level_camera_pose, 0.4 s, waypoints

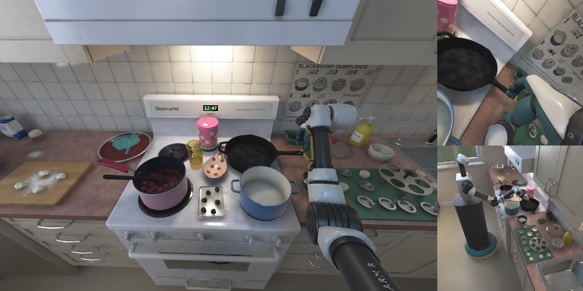R 351 445 562, 0 100 0, 4 0 100, 36, tips 15 22 125, 23 72 125, 6 73 126, -10 40 66, -21 39 59. Base. Head 2 38. Camera 1564, 0 62 79, 100 0 0
R588611391500600500504500600036t500500500i500500500m500500500r500500500l500500500 B500500500 E500500

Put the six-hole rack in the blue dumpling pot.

Rm500501500 B497405500
